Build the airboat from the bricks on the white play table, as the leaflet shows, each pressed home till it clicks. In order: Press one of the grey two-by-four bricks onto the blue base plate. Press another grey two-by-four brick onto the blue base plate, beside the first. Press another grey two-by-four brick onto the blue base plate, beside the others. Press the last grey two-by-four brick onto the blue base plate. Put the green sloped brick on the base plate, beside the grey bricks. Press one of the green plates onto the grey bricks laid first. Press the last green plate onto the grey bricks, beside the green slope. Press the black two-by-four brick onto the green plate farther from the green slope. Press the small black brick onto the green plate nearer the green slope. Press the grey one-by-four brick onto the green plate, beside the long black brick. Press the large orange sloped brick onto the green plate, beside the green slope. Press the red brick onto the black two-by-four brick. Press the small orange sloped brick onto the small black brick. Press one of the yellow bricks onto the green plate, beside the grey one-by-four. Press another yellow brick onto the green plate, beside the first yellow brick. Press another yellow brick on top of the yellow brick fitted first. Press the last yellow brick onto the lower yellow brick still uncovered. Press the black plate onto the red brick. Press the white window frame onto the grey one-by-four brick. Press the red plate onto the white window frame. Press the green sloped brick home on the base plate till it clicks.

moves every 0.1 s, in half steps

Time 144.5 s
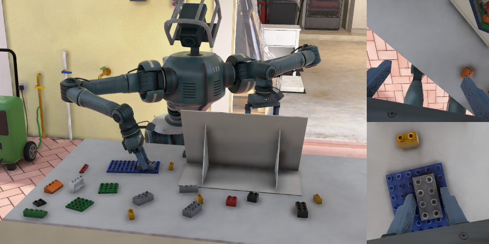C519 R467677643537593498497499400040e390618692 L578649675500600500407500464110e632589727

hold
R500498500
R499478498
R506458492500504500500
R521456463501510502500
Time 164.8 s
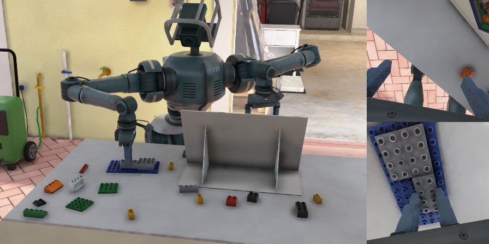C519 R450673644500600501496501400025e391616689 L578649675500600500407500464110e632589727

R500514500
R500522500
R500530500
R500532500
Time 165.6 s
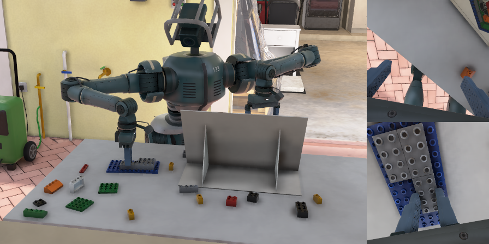C519 R450674643500600500496500400025e391616689 L578649675500600500407500464110e632589727

hold
hold
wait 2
R500500500
R500502500500500500510
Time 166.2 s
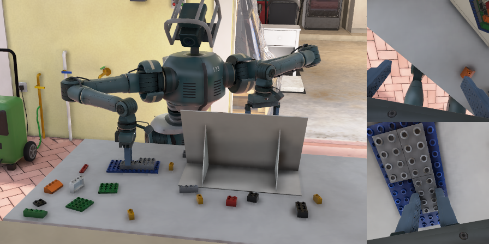C519 R450674643500600501496501400025e391616689 L578649675500600500407500464110e632589727

R500502500500500500509
R500502500
hold
R501500502
R508486506
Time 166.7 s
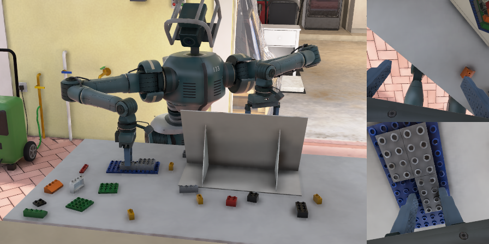C519 R450674644500600500496501400034e391616689 L578649675500600500407500464110e632589727

R523470511500502500500
R551468525
R573478538500504500505
R587490544
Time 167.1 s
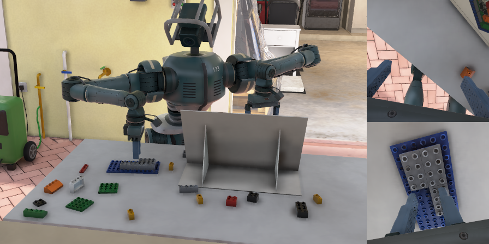C519 R457669647500600500495500400034e394615684 L578649675500600500407500464110e632589727

R590496545500504500500e541478437
R591498547e552474431
R588498545499504498500e561474432
R591502547
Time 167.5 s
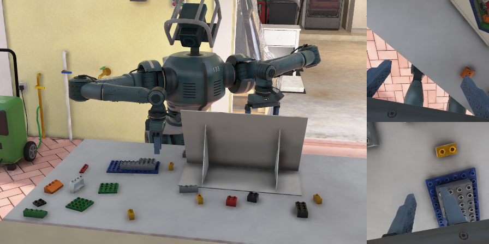C519 R479668658500600500492500400039e405610669 L578649675500600500407500464110e632589727

R589502547502504499500
R589502547502504499500
R585502544500504500500
R577506539
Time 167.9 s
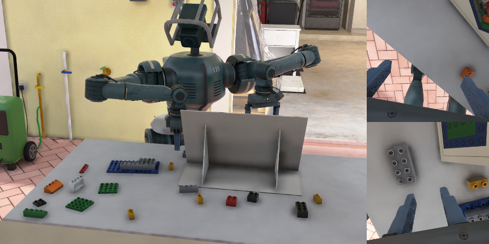C519 R495668667500600500490500401039e425606654 L578649675500600500407500464110e632589727

R565510534499502498500
R547514524e558496478
R528516513499502498500
R513510506
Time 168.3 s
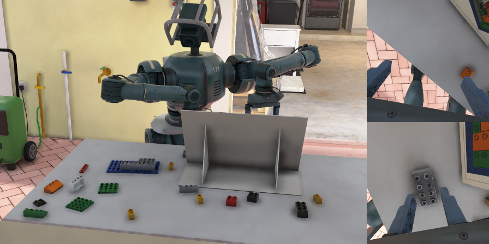C519 R508671674500600499488499401039e439605649 L578649675500600500407500464110e632589727

hold
R500500500
hold
R500502500
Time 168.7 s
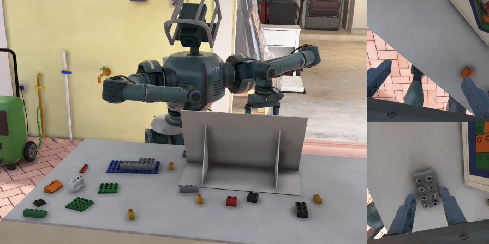C519 R509671674500600500487500401039e439605648 L578649675500600500407500464110e632589727

R498508501
R496516501
R496520501
R500518500
